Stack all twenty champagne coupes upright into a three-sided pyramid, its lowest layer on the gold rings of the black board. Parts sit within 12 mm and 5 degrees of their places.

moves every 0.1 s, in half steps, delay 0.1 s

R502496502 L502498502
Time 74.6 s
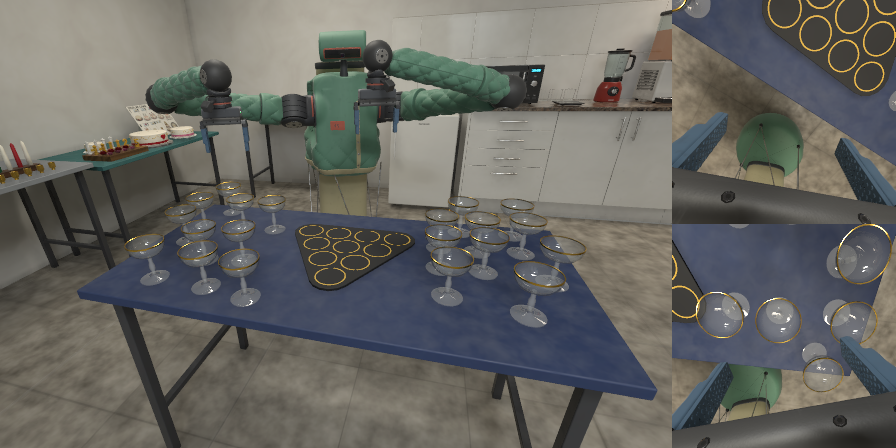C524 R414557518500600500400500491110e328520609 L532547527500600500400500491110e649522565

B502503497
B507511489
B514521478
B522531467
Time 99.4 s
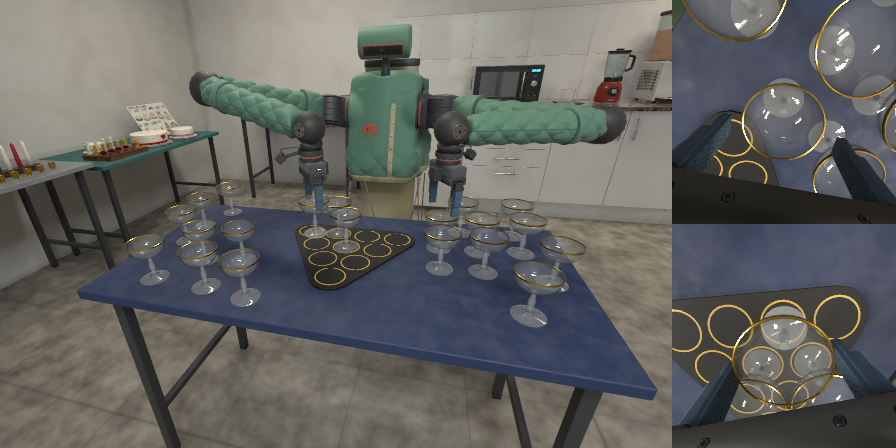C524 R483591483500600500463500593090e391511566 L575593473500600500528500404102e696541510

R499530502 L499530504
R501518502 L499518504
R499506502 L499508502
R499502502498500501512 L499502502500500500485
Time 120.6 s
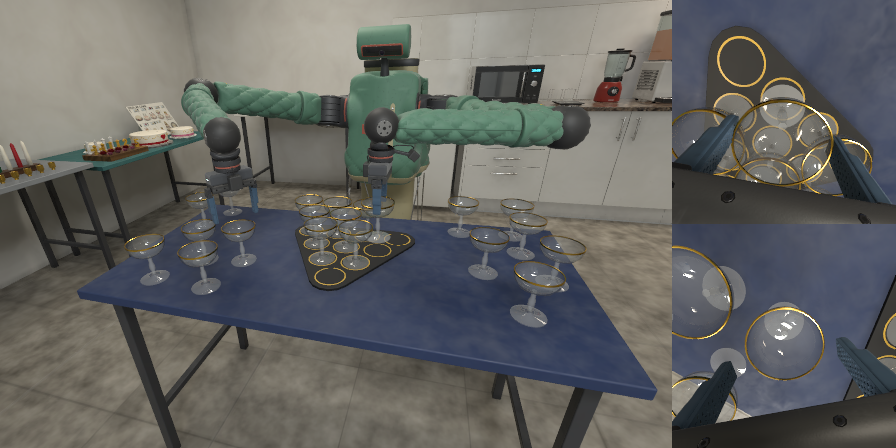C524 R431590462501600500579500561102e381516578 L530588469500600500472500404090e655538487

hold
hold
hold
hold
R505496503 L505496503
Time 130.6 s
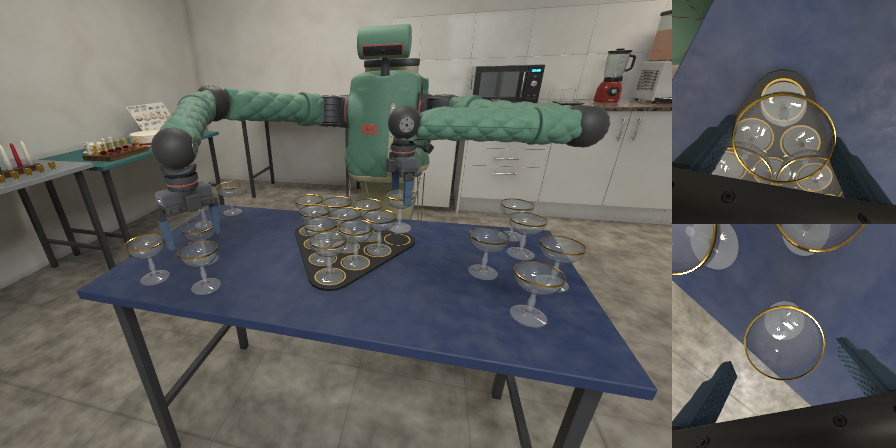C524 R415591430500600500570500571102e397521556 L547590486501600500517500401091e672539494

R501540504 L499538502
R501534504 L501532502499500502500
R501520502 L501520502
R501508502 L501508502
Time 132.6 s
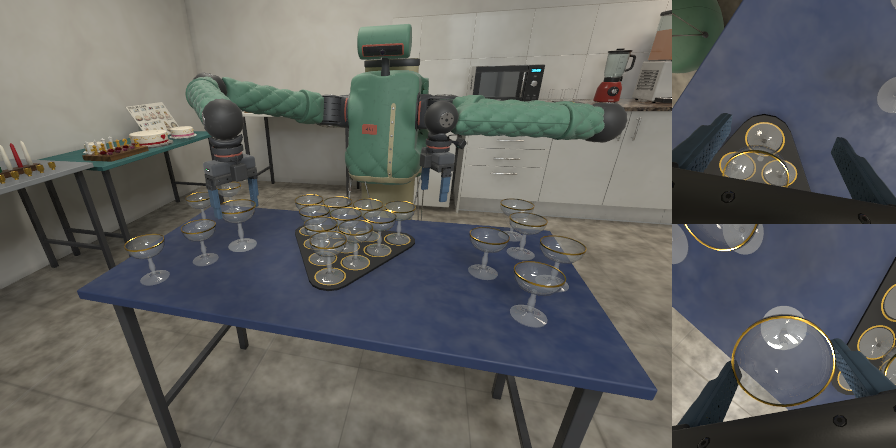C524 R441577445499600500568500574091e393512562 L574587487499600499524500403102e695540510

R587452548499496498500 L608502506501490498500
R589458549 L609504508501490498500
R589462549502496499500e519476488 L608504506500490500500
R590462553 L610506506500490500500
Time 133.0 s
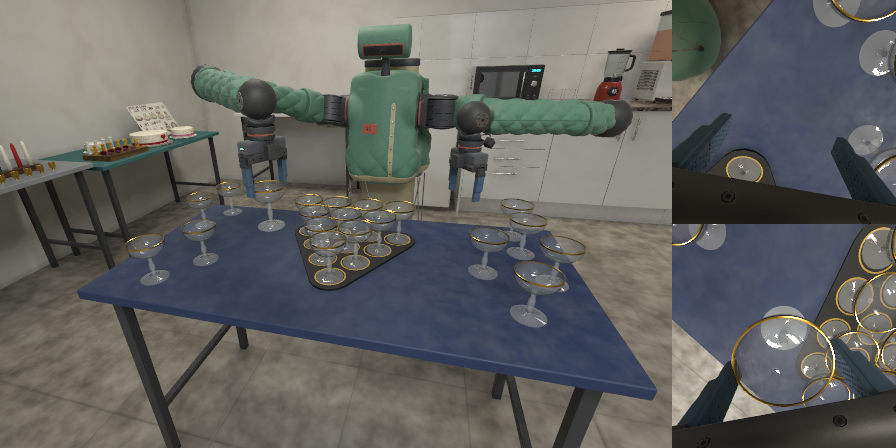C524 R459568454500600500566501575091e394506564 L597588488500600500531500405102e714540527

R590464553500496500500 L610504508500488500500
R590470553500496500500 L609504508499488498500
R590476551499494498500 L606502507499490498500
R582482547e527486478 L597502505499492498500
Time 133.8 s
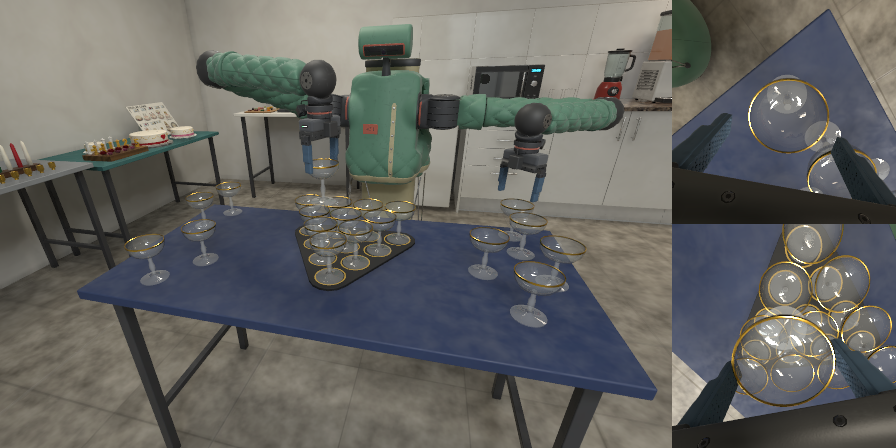C524 R492560472500600500562500578091e401496561 L636590490499600500543500410102e736542565

hold
hold
hold
L501496502
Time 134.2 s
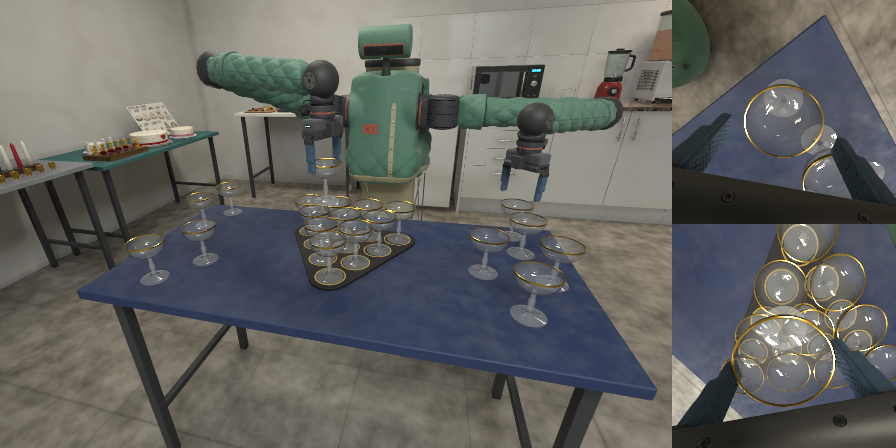C524 R492560472500600500562500579091e401496560 L637590490500600500544500410102e737541567

hold
L498496501
R497498503
hold
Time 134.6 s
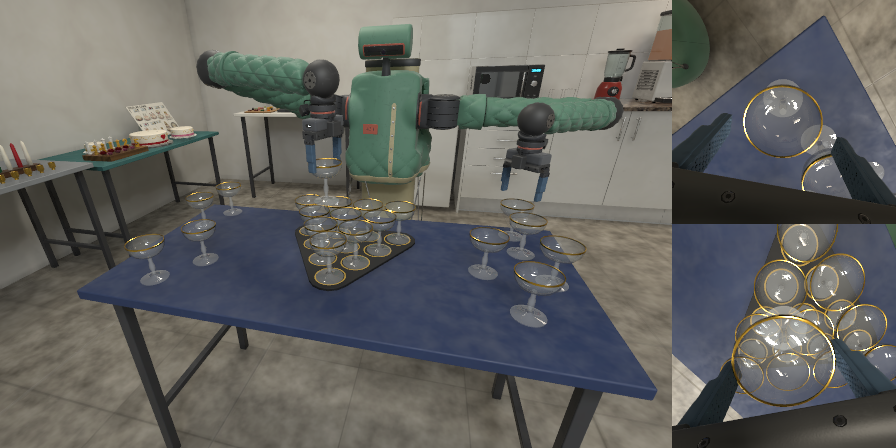C524 R493560472500600500562500579091e401496560 L637590490500600500544500410102e737541567

hold
hold
R499508502 L499510502
R499524502498500501500 L496524501
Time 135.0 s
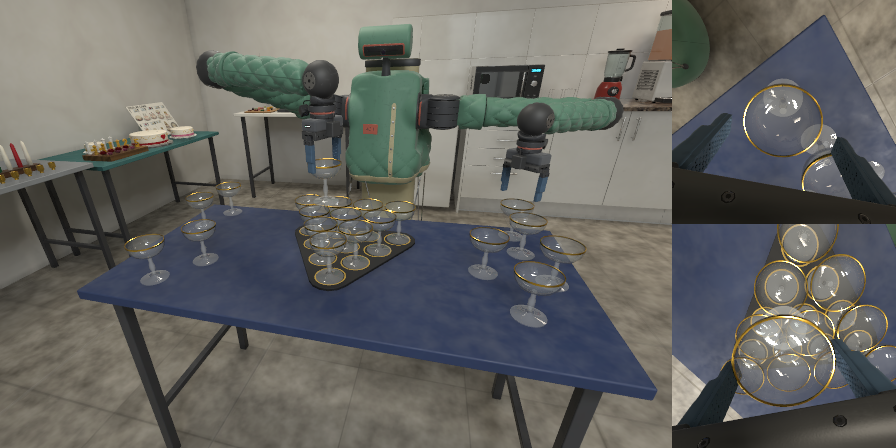C524 R492560472500600500562500578091e401496560 L637590490500600500544500410102e737541567

R499538502 L496536501
R499538502 L496538501
R499530502 L499532502
R499520502 L499520502
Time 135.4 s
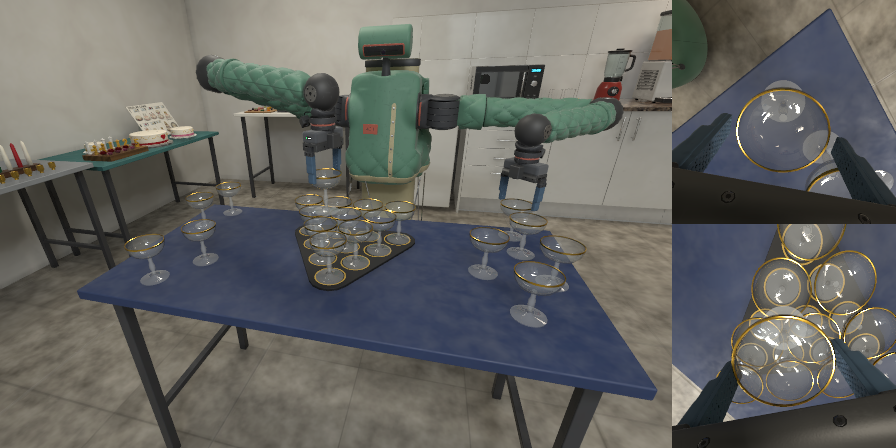C524 R492568472500600500562500578091e401500559 L636598490500600500544500410102e736542567

R499510504 L501508502
R499504504499500498511 L499502502500500500485
L499500502
hold
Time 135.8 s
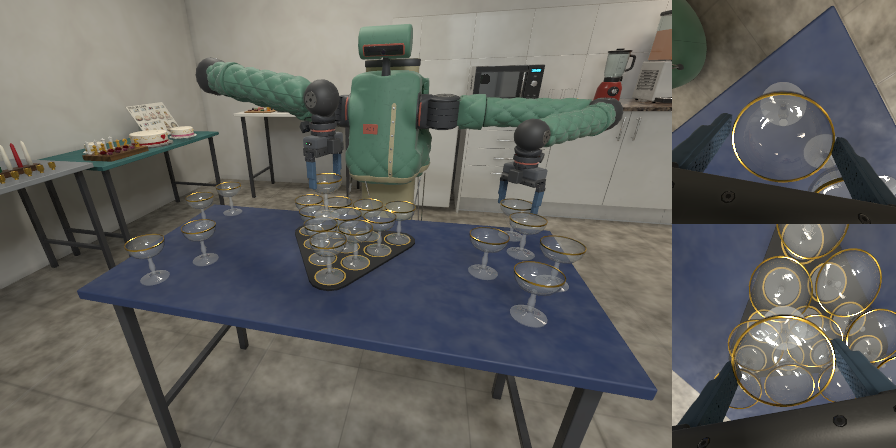C524 R492571473500600500562500578099e400502559 L636600490500600500544500410094e736542567

hold
R501496502
R501484502 L499486502500500500495
R499472502 L497472503
R493458506e508482500 L486448502
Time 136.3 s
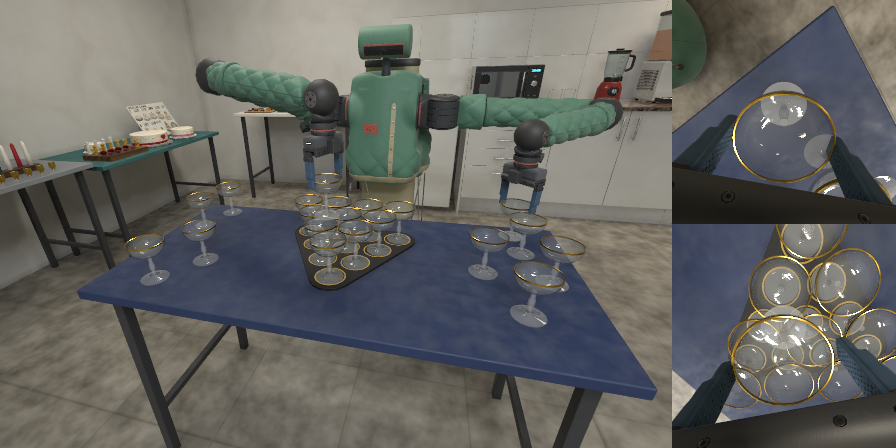C524 R493570472500600500562500578102e400501559 L636600490500600500544500410091e736542567

R487452512 L470428503
R465458531 L442418502
R444476550 L421424502500502500500e462490419
R423492564500500500500 L406434500500506500500e452486406
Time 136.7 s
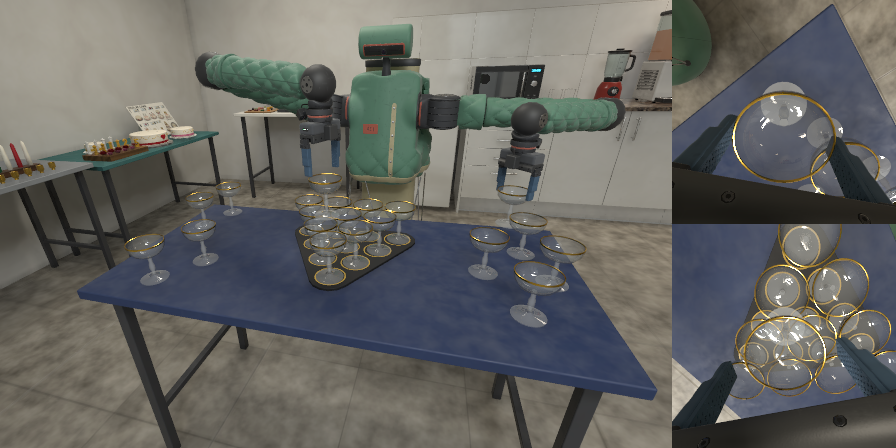C524 R490562475500600499562500579102e398497563 L630587490500600500544500410091e734541561

R417504572 L402444501500508500500e447480403
R414512577 L399452502500508500500e439484399
R414512577 L396454501500508500500e430484395
R414518577 L394462501500510500500e424484397
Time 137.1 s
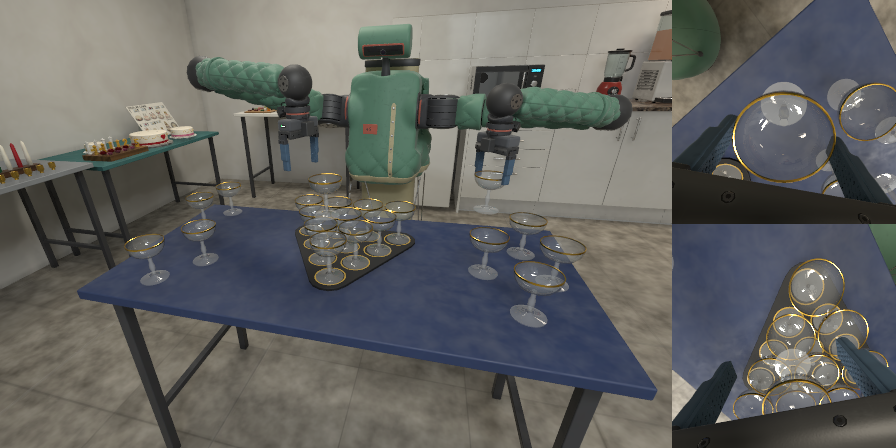C524 R473562489500600499562500579102e384500580 L610576489500600500539500408091e724538542

R415522574 L392466502500510500500
R415524574e452532585 L390468503500508500500
R415524574e455536588 L390470501500508500500
R415524574e460536591 L390472501498510501500
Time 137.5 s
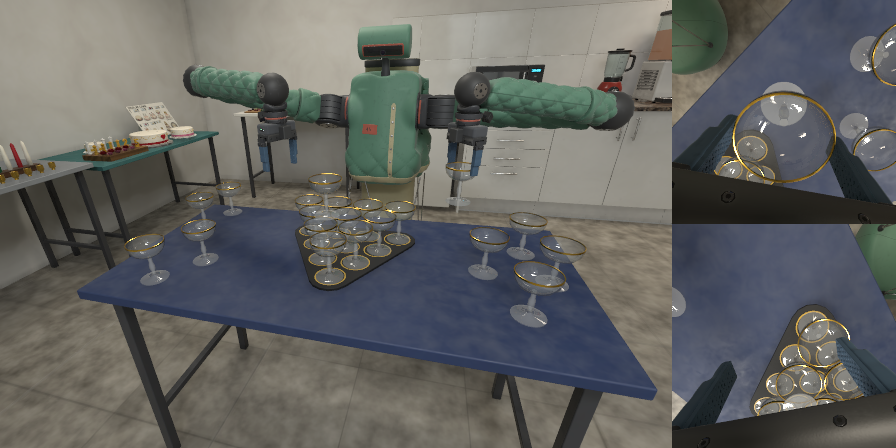C524 R455567504500600499562500579102e372506600 L588569489500600500533500406091e708534521

R417526574 L392476502498510501500
R417526574 L390478503501510502500
R415528574 L390480501501508502500e391484427
R415530574 L388482501500510500500e389480432
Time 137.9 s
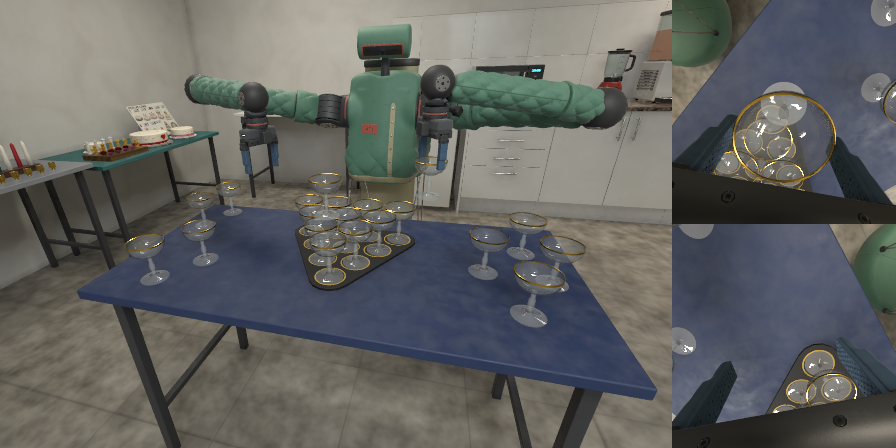C524 R438573519500600499562500579102e363515622 L565564489500600500527500404091e688530505

R417528574 L388484501498510501500
R419530573 L390486501498510501500
R419528571 L394486500501508502500
R419530573 L390488501501508502500
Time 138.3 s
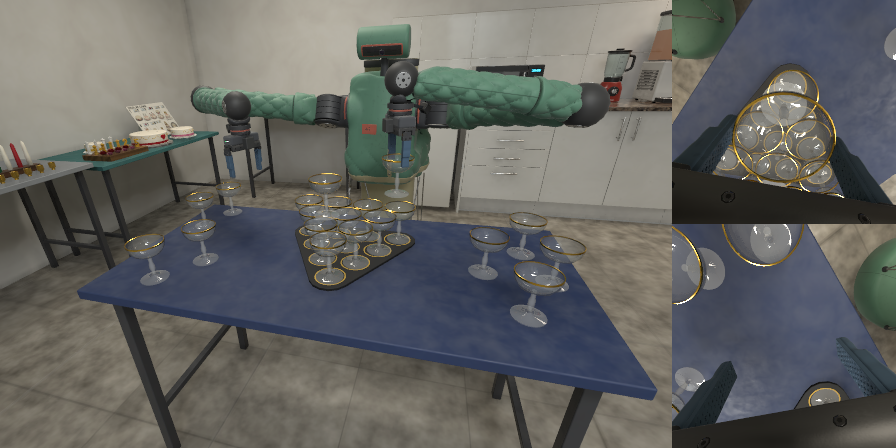C524 R420580534501600499562500579102e359526645 L542562489500600500520500402091e666526492

R421530573 L392490500500510500500e387488462
R426528567 L401492502498510501500
R438524558 L417494501499508502500
R455516540 L442496500501506502500
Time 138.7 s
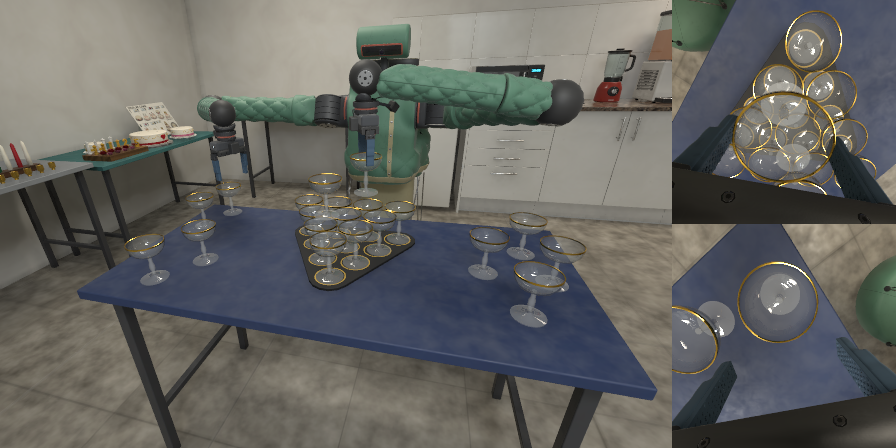C524 R403587549501600499562500579102e359537668 L519560489501600500513500401091e644523485

R476508524 L466496499
R491502511 L485496500
hold
R501496502
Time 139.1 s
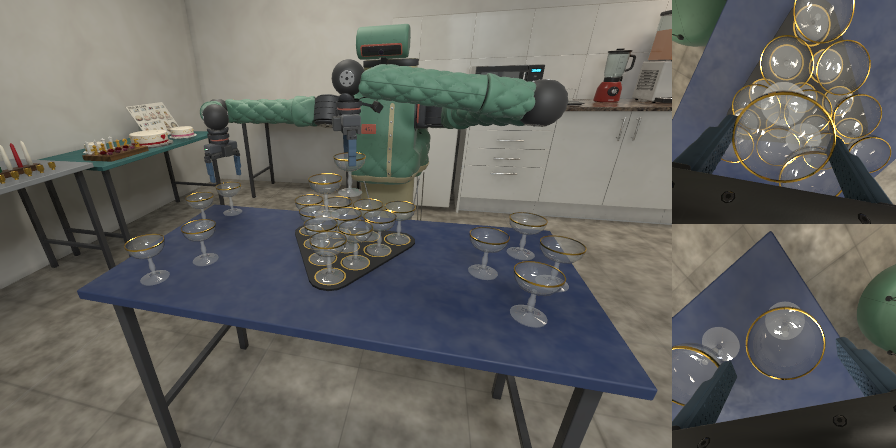C524 R396590555501600499562500579102e361541676 L510560489500600500511500401091e635523483

hold
hold
R502496501
R504496501 L504498501
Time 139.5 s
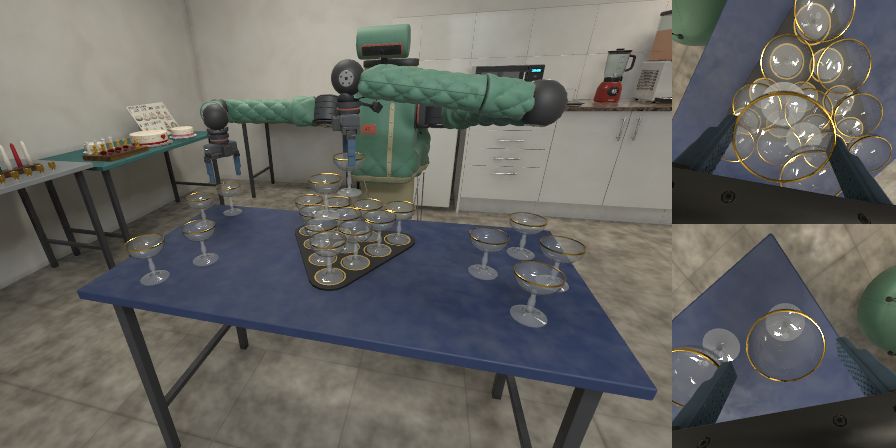C524 R396590555500600500562500579102e361541677 L509560489500600500511500401091e634523483

R508496500 L507498502
hold
hold
hold
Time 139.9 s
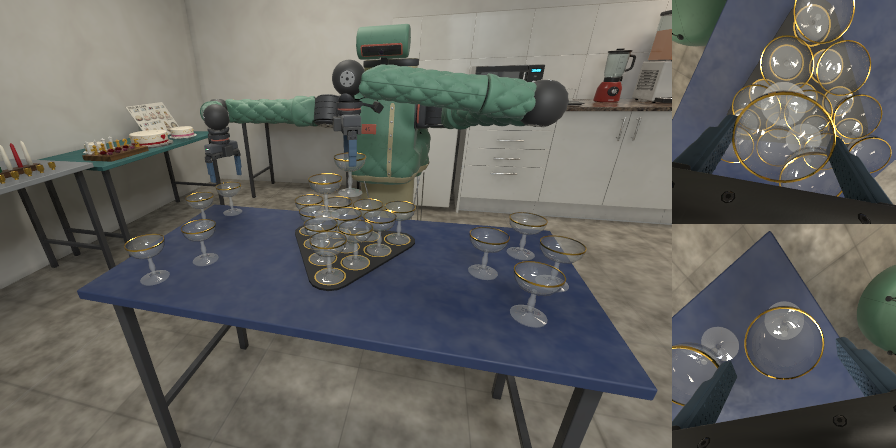C524 R397589555500600500562500579102e361541676 L510560489500600500511500401091e635523483

R502510501 L501510502
R502524501 L502526501498502501500
R502536501 L502538501
R502540501 L502540501500500500500
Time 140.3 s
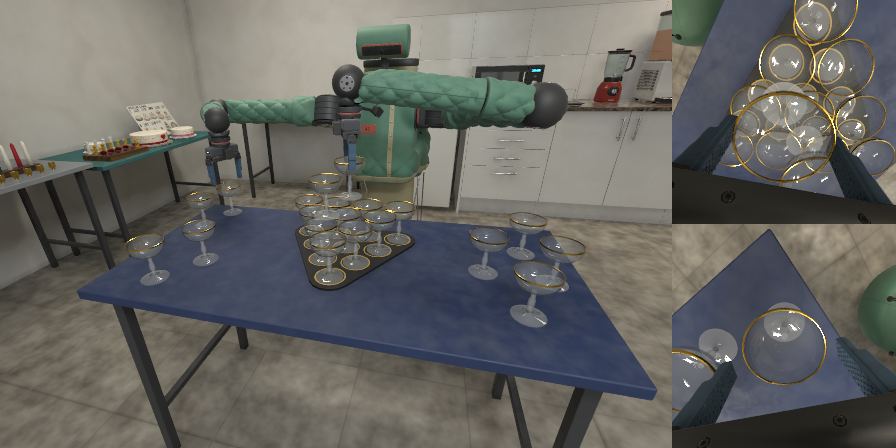C524 R397593555500600500562500579102e361541676 L510564489500600499510499401091e635524483

R502530501 L502532501
R502520501 L502520501
R502510501 L503508503
R502502501500500500485 L503504503500500500511
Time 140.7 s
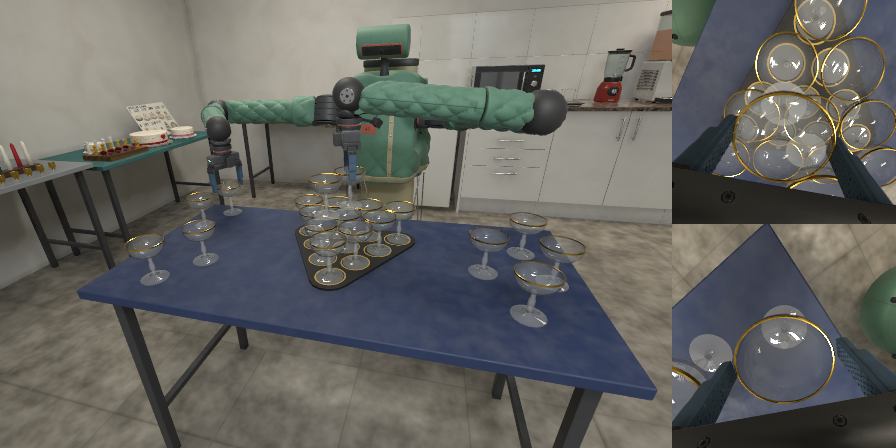C524 R397600555500600500562500579102e361542676 L510571489500600500510500401091e635528482

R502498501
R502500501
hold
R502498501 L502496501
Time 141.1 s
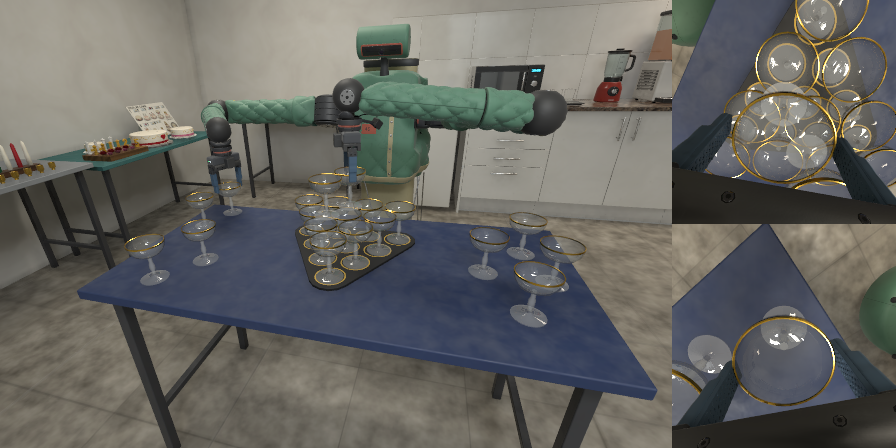C524 R397600555500600500562500579091e361542676 L510571489500600500510500401102e635529482

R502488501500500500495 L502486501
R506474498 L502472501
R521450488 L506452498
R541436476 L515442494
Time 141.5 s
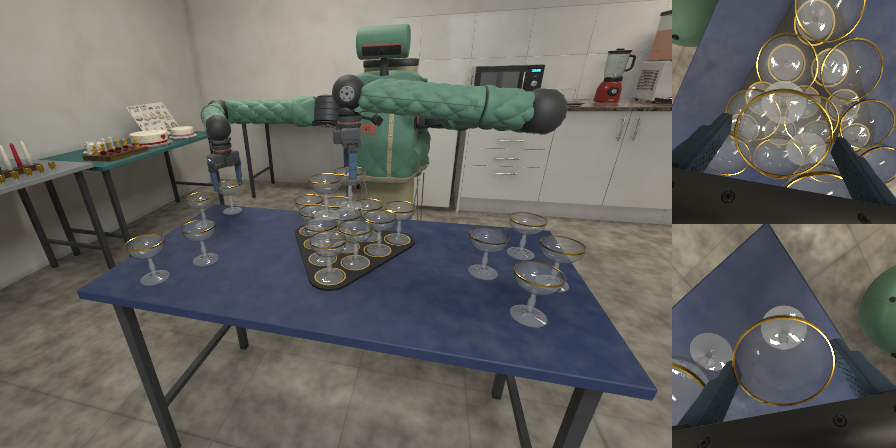C524 R397597554501600500562500579091e361542676 L510568489500600500510500401102e635528482

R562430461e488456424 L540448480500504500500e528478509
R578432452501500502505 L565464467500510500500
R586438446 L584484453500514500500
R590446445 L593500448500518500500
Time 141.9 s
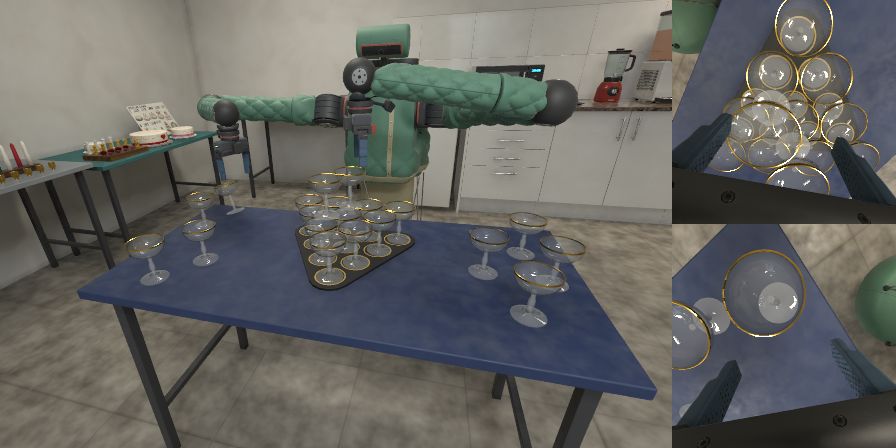C524 R410584546499600500562500579088e359534663 L519559484500600500506500400102e642523484

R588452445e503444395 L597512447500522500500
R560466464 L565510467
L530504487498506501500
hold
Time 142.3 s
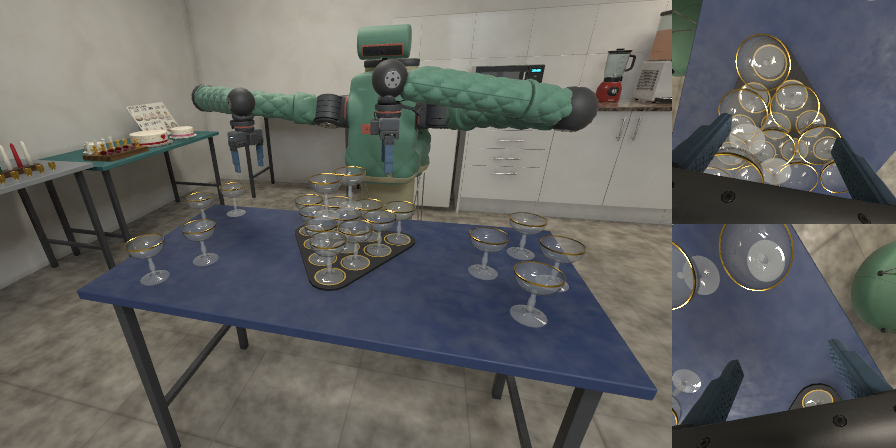C524 R425576537499600500562500578087e359524645 L535561475500600500494500400102e658527489

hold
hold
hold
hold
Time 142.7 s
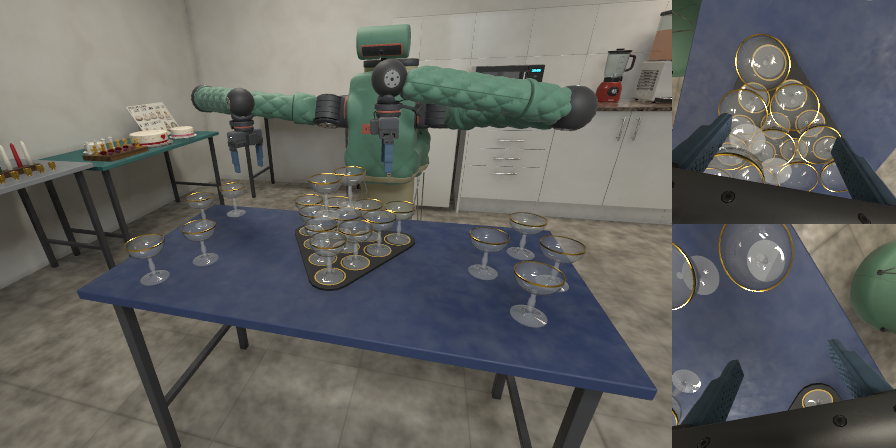C524 R424576537500600500562500578087e359524645 L534561475500600499494499400102e658527489

R501494502500500500515 L512498497500504500500
R497494505 L521500492500508500500
R492496509 L540508480500512500500
R487500512 L556518471500516500500
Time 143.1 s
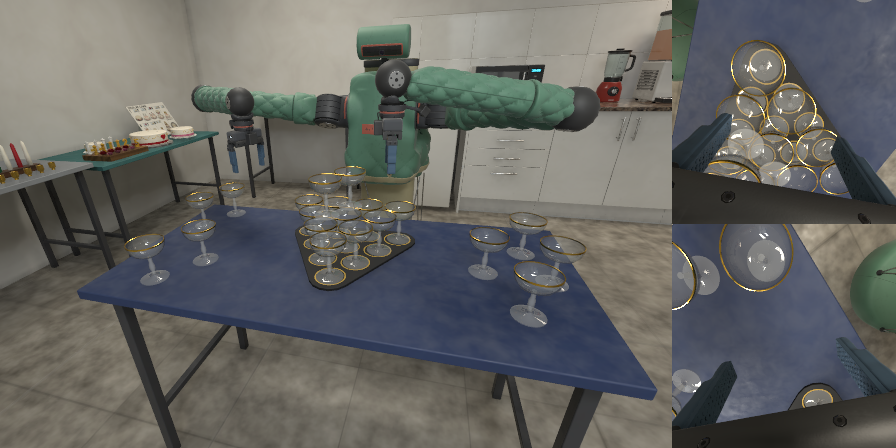C524 R424576537500600500562500579102e359524645 L537562473500600500490500400102e660528489

R480506516 L574528460500520500500
R475510520 L582534453500522500500
R469516523 L584538453500522500500
R464520527 L584538453500522500500e556522529
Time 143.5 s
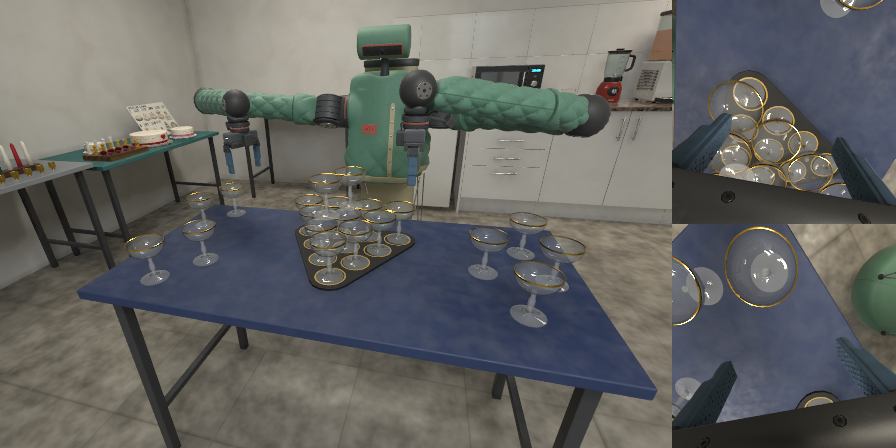C524 R419578540500600500562500578102e359527650 L552568464500600500476500403102e671533494

R462522528 L584538453500522500500
R460524528 L588538452500522500500
R462522526 L584540453500522500500
R462522526 L586542452500522500500
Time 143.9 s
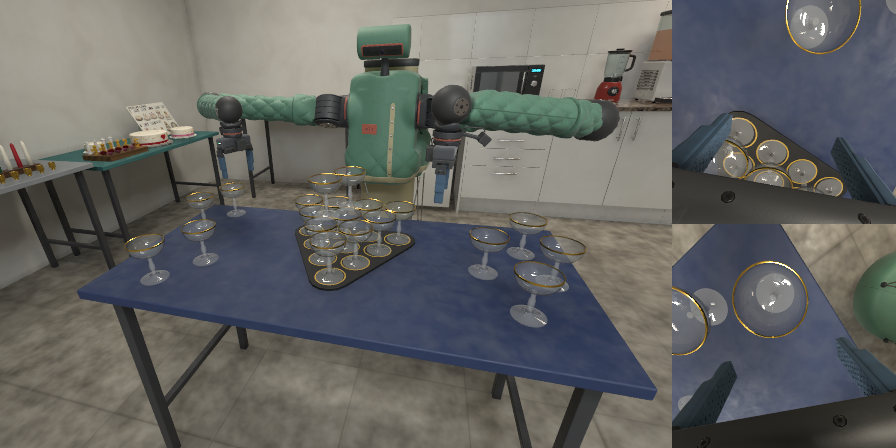C524 R411583546500600500562500579102e359533660 L569576454500600500461500408102e684537501

R467520524 L586542452500522500500
R473518520 L584538453500522500500e535512527
R478512517 L577536457498522501500
R483508513 L563528465498518499500
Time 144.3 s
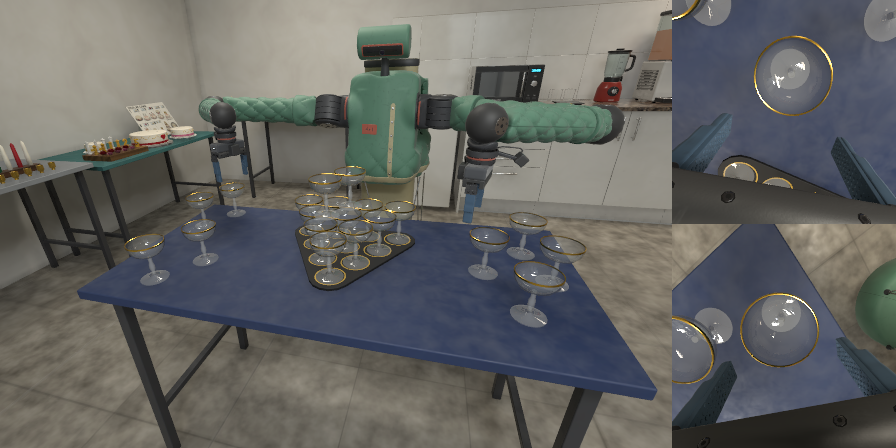C524 R404588550500600500562500579102e359537668 L587585444499600501446500416102e694541508

R490504509 L545520476499514498500
R493502506 L530512483500510500500
L513504494
R501498502 L504500501
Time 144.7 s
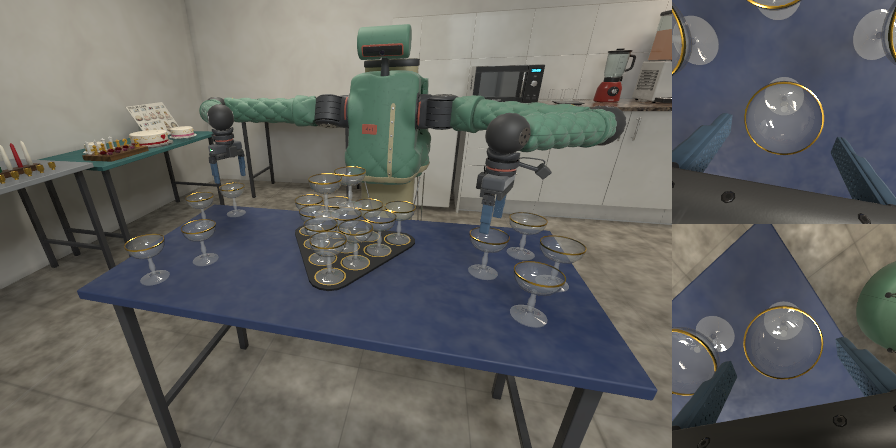C524 R401590552500600500562500579102e360539671 L595590439500600500438500421102e698543512

hold
hold
R501510502
R500526500
R502536501
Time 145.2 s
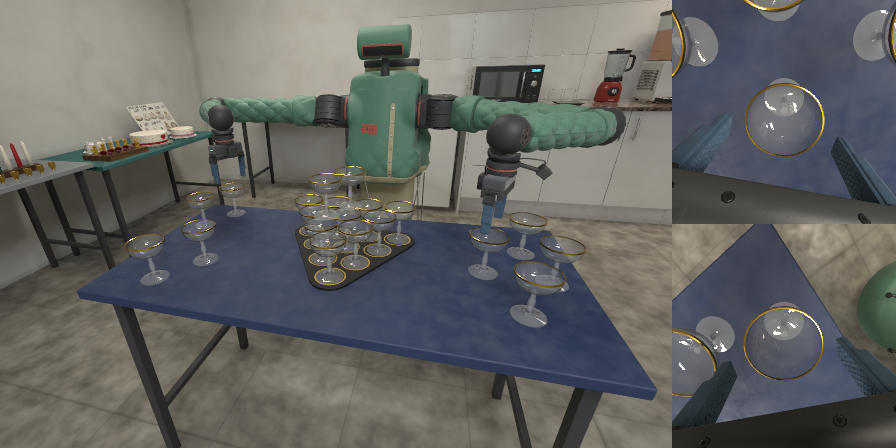C524 R401590552500600500562500579102e360539671 L595590439500600500439500421102e699543512

R502538501
R502532501
R501522502
R502510501
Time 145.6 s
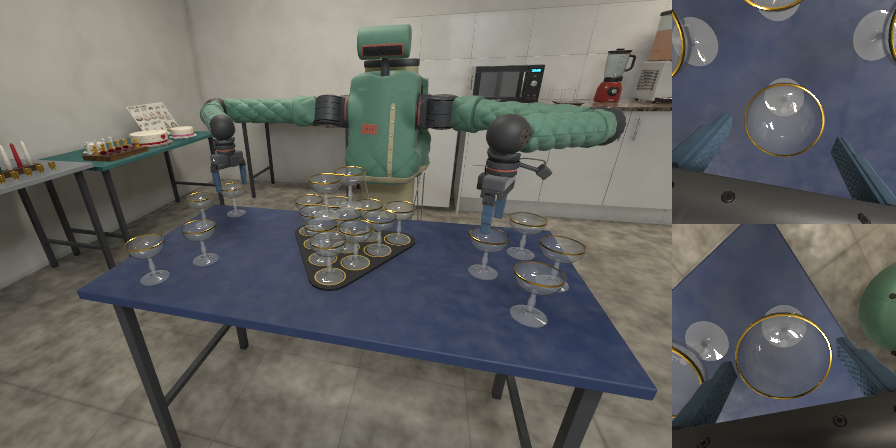C524 R401599552500600500562500578102e360540671 L595590439500600500439500421102e699543512

R502502501500500500485
R502500501
hold
hold
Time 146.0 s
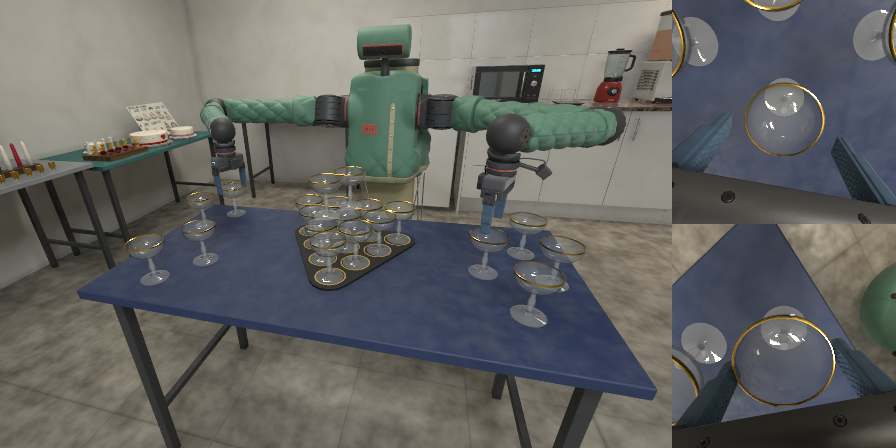C524 R401600552500600500562500578091e360540671 L595590439500600500439500421102e699543512

R501498502
R501488502500500500495
R504474499
R518454491
R538438479e496468449
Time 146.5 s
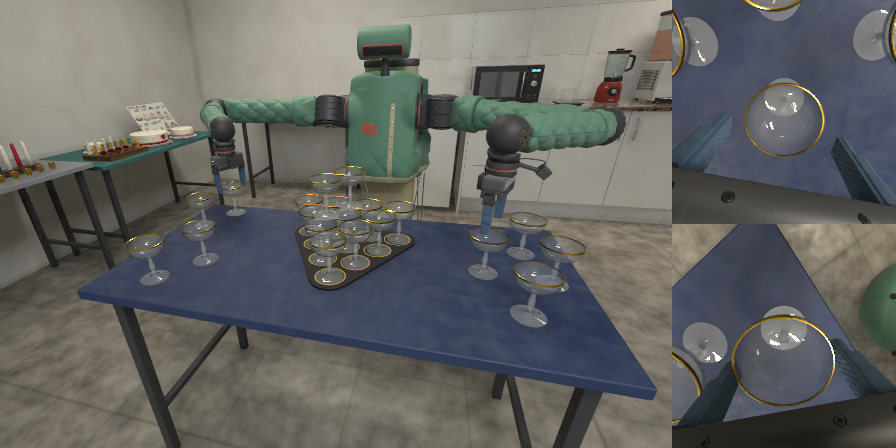C524 R401599552500600500562500578091e360540671 L595590439500600500439500421102e699543512

R556432465e493454427
R570432455
R579438450
R581444449
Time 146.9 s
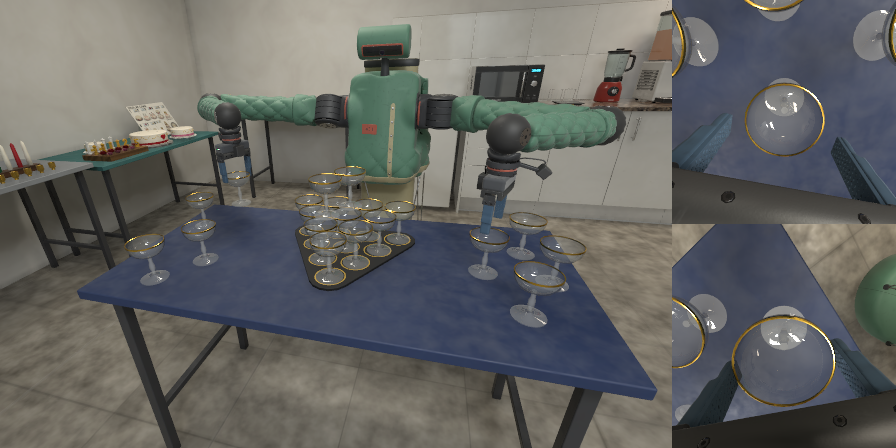C524 R412586545500600500562500578091e359532659 L595590439500600500439500421102e699543512

R585448448e507444394
R585452448e512442392
R587454448e518442391
R588458445e523446387
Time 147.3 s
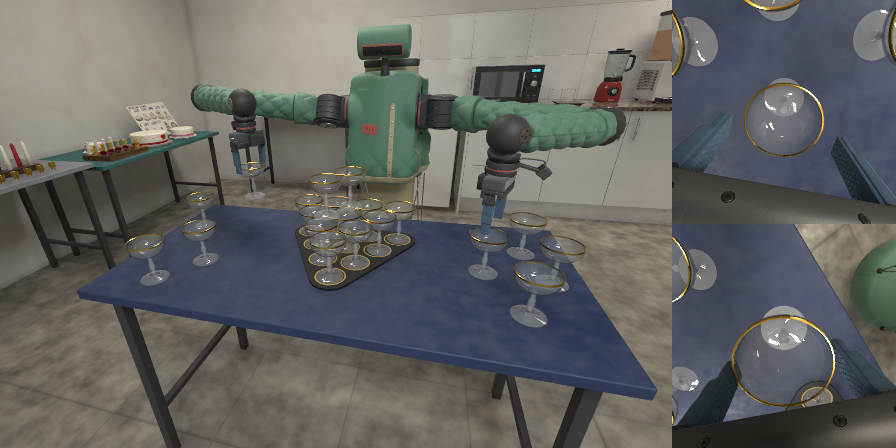C524 R428576534500600500562500578091e360522640 L595590439500600500439500421102e699543512

R586460446e528450390
R590462443e532454389
R588466445e539456391
R590468445e545458389
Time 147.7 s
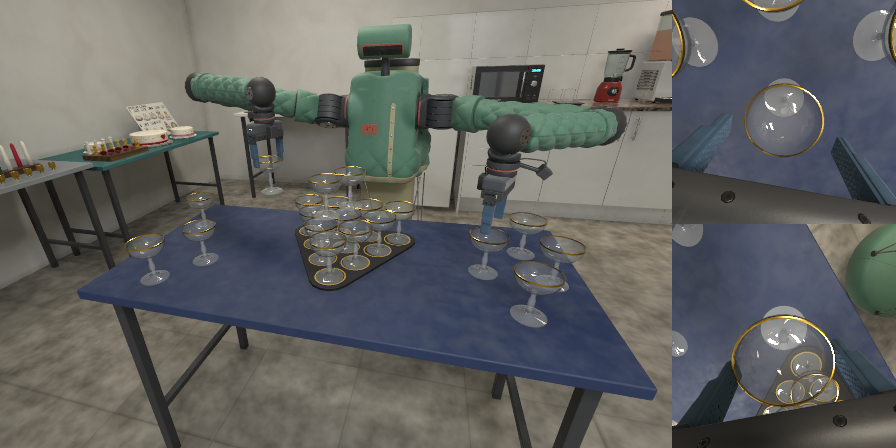C524 R447568522500600501562500578091e365511618 L595590439500600500439500421102e699543512

R590470445e550458392 L501496502
R590474443e554464393
R588478443e557470396
R588480443e560474399
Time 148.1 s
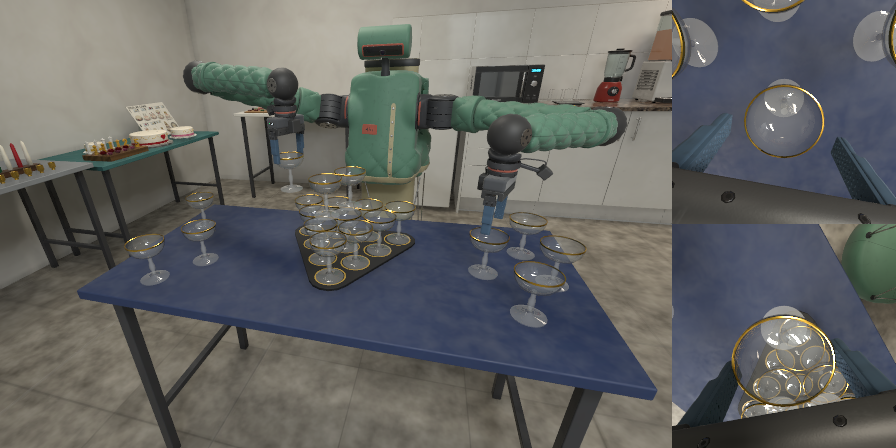C524 R465563510500600501562500578091e375501597 L595590439500600500439500421102e699543512

R579486450e557480410
R571490457
R548494472
R529496483
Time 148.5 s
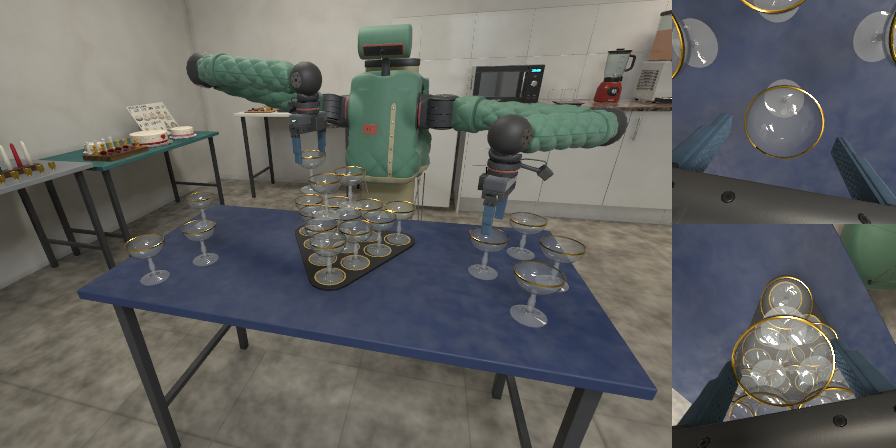C524 R483560498500600501562500579091e386496580 L596590439500600500439500421102e699543512

R511494495
hold
hold
hold
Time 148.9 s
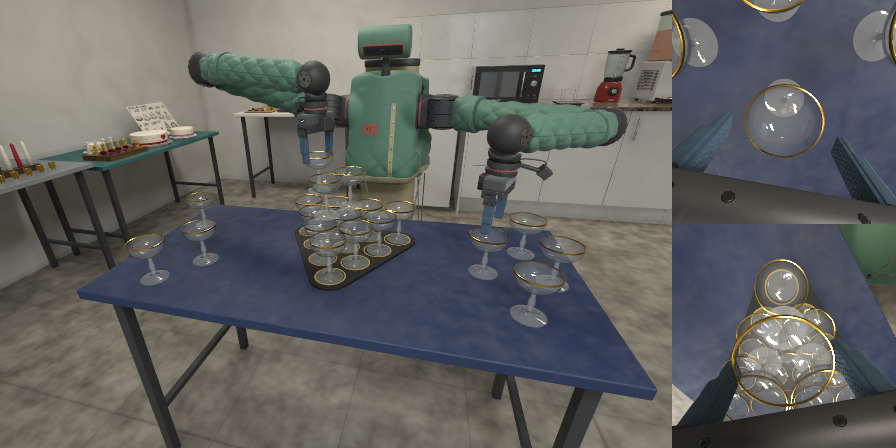C524 R487560496500600500562500578091e389495576 L595590439500600500439500421102e699543512

hold
hold
R497498503
R495498504
hold
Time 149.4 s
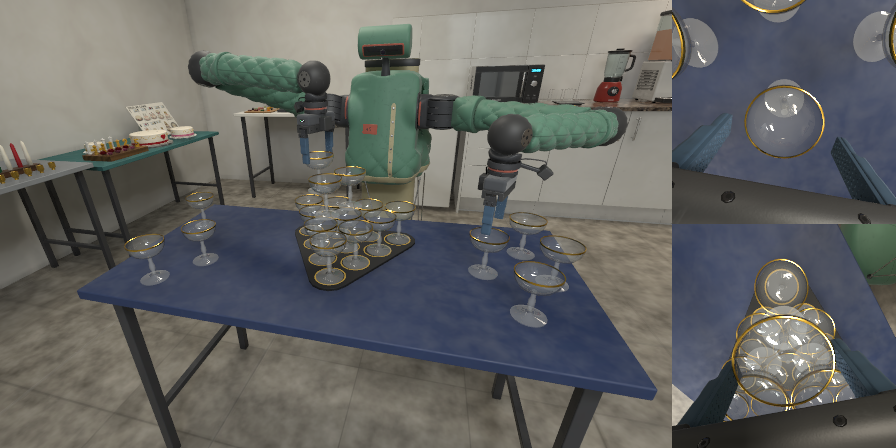C524 R487560496500600500562500579091e389495576 L596590439500600500439500421102e699543512

hold
hold
R501512502 L496510501
R501526504 L494524502
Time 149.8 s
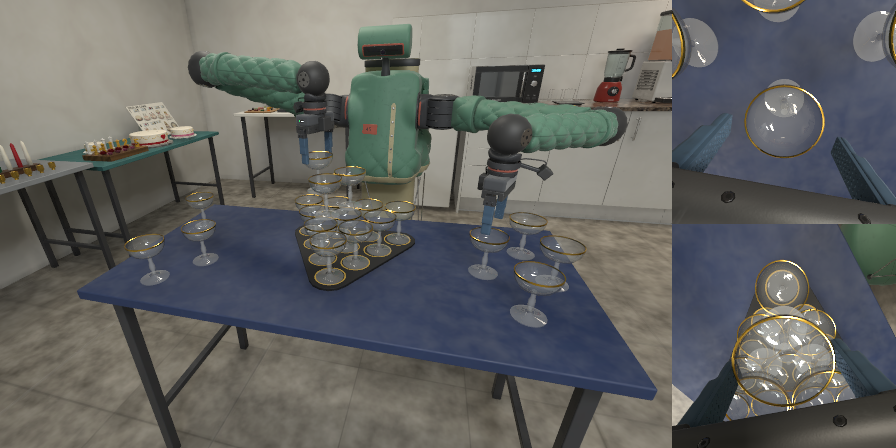C524 R486560496500600500562500578091e389496576 L595590439500600500439500421102e699543512

R501538504 L494538502
R499540502e502520485 L497538503
R499532502 L499530502
R499520502 L501520502
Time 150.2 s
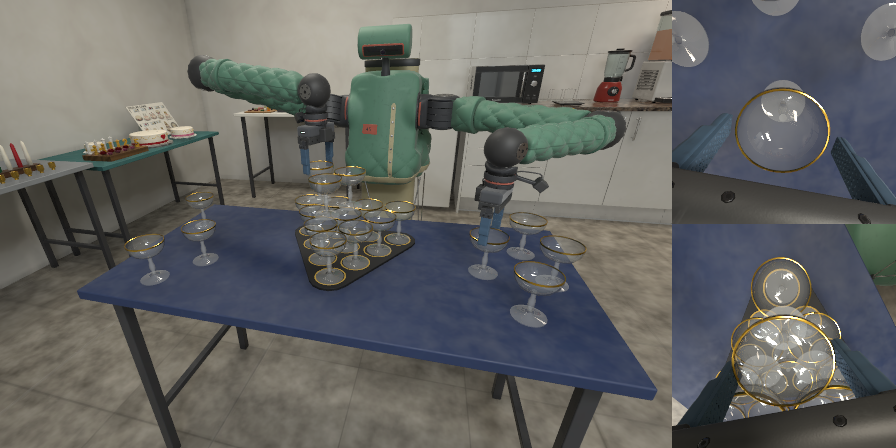C524 R487569496500600500562500579091e388499575 L595598439500600500439500421102e698545512

R499510504 L501508502
R499504502498500501511 L499500502499502498485
L497498503
R499500502500500500500 L499500502500500500500
